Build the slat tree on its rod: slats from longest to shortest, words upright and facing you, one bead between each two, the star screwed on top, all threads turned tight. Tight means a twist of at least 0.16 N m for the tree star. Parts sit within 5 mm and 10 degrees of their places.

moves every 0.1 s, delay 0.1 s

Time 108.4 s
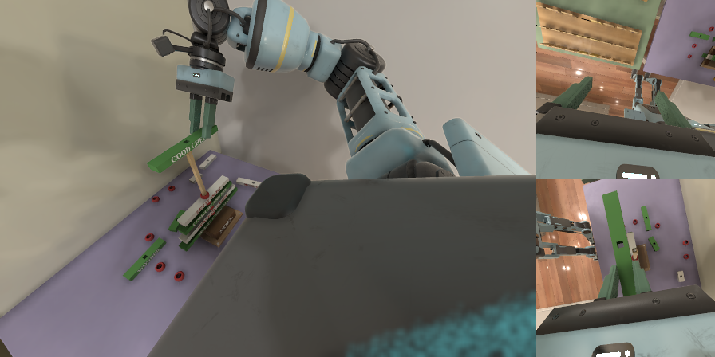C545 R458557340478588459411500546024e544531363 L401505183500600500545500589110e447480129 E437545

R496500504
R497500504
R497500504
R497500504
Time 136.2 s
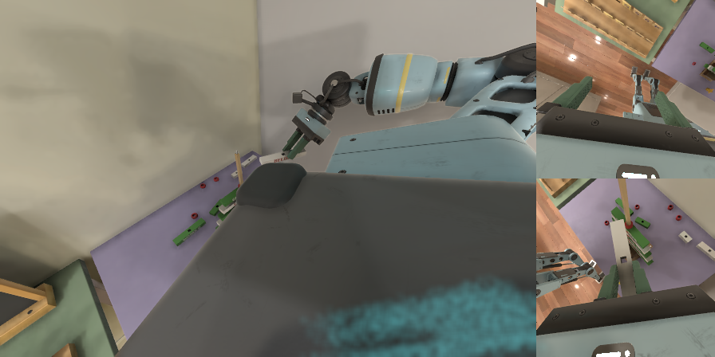C545 R511585361444579476459499591025e601525327 L393508187500600500545500589110e440482133 E437545

R462463476500474500500
R457475483500478500500e466520544
R458491490499486501500
R463503496499493501500
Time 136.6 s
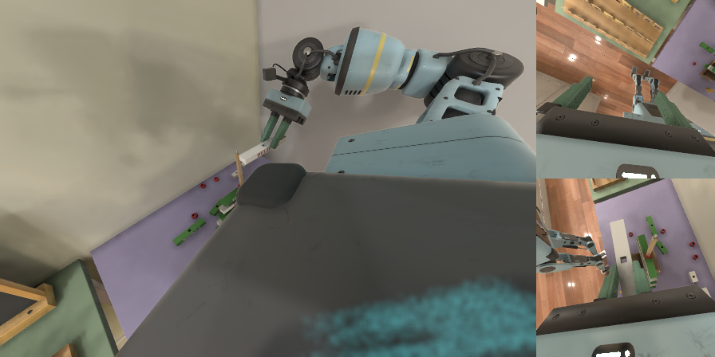C545 R495571352457579457429499570025e591530342 L393508187500600500545500589110e440482133 E437545

R473507499500497501500
R483507500500499500500
R492504501
R497502500
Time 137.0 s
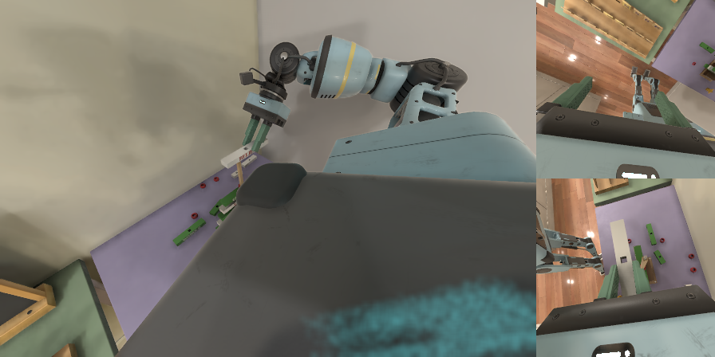C545 R484574351459579455426500567025e580536351 L393508187500600500545500589110e440482133 E437545

hold
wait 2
R499500502
R497500503
R496500504
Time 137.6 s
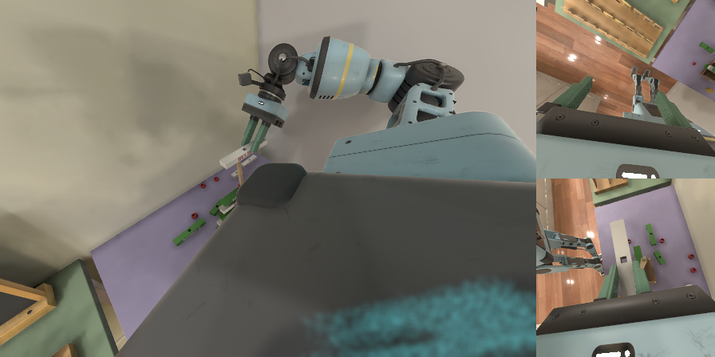C545 R484574351459579455426500567025e579537352 L393508187500600500545500589110e440482133 E437545

R496500504
R496500504
R496500504
R496500503500500501500
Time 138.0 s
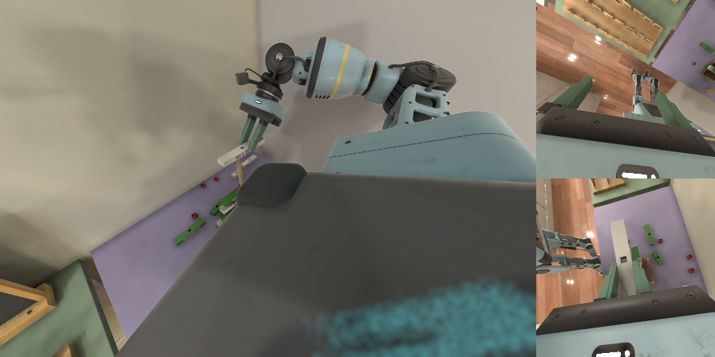C545 R482574353459579455426500567025e577538353 L393508187500600500545500589110e440482133 E437545

R496500503
R496500504
R495500504
R495500503
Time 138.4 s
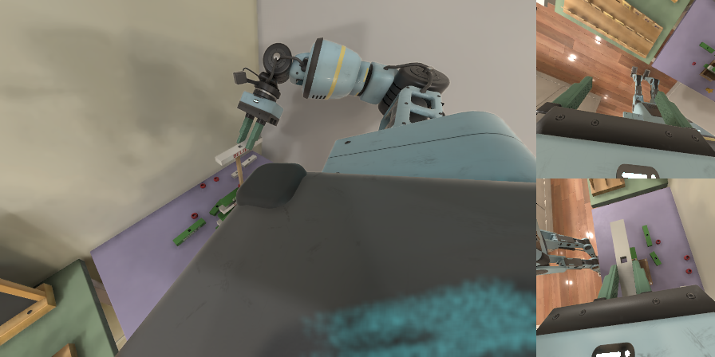C545 R480574355458579455426499567025e576539355 L393508187500600500545500589110e440482133 E437545

R496500503
R496501504
R496501504
R497502503
